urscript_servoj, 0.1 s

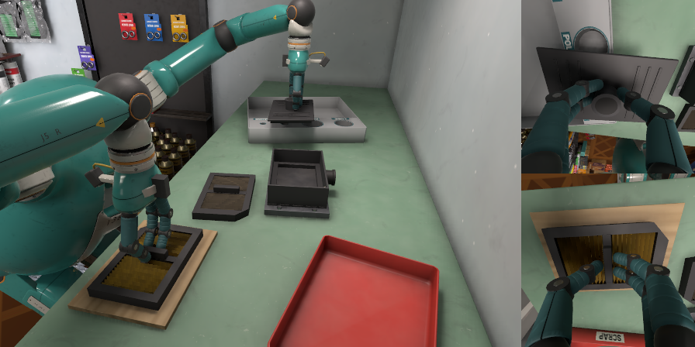R joints 145 103 -84 139 118 -94 -19, 346 -261 41, 1 -1 -100, 6 100 0, 13, tips 0 -16 145, 12 15 146, -12 14 146. L joints 149 85 -92 91 -67 103 -46, 526 310 120, 1 0 -100, 9 -100 0, 23, tips 0 20 145, 12 -15 146, -12 -25 147. Torso joints 283. Base. Camera 587 -649 402, -14 87 -47, 99 17 1
servoj([2.5261, 1.7895, -1.4647, 2.4200, 2.0662, -1.6349, -0.3386]) # right
rq_move(228) # right
set_thumb([0.000, -0.016, 0.145]) # right
set_index([0.012, 0.015, 0.146]) # right
set_middle([-0.012, 0.014, 0.146]) # right
servoj([2.5998, 1.4814, -1.6040, 1.5893, -1.1696, 1.8010, -0.8095]) # left
rq_move(208) # left
set_thumb([0.000, 0.020, 0.145]) # left
set_index([0.012, -0.015, 0.146]) # left
set_middle([-0.012, -0.025, 0.147]) # left
set_torso([0.283])
set_base([0.000, 0.000, 0.0000])

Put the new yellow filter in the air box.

servoj([2.5224, 1.7900, -1.4676, 2.4225, 2.0627, -1.6294, -0.3396]) # right
rq_move(255) # right
set_thumb([0.000, -0.010, 0.146]) # right
set_index([0.012, 0.011, 0.146]) # right
set_middle([-0.012, 0.012, 0.147]) # right
servoj([2.6004, 1.4799, -1.6037, 1.5872, -1.1693, 1.8025, -0.8097]) # left
rq_move(238) # left
set_thumb([0.000, 0.005, 0.139]) # left
set_middle([-0.012, -0.001, 0.137]) # left
set_base([0.000, 0.000, 0.0002])
